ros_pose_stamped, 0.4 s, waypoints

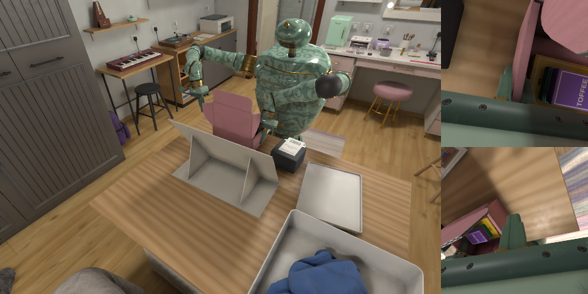R 489 -294 132, 6 26 -96, -26 -93 -27, 0. L 438 14 25, 47 1 -88, 1 -100 0, 9. Base. Camera 1296 396 727, -63 -46 -62, -57 82 -2
right_pose: {position: {x: 0.4887, y: -0.2941, z: 0.1321}, orientation: {x: -0.981, y: 0.135, z: -0.014, w: 0.135}}
right_gripper: {position: 0.0000}
left_pose: {position: {x: 0.4383, y: 0.0138, z: 0.0246}, orientation: {x: -0.971, y: -0.003, z: -0.240, w: 0.002}}
left_gripper: {position: 0.0094}
base: {forward: 0.0000, left: 0.0000, turn_left: 0.000}

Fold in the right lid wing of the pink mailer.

right_pose: {position: {x: 0.5409, y: -0.2755, z: 0.1300}, orientation: {x: -0.950, y: 0.216, z: 0.080, w: 0.210}}
left_pose: {position: {x: 0.4397, y: 0.0146, z: 0.0154}, orientation: {x: -0.971, y: -0.002, z: -0.240, w: 0.003}}
left_gripper: {position: 0.0068}
base: {forward: 0.0000, left: -0.0001, turn_left: 0.000}
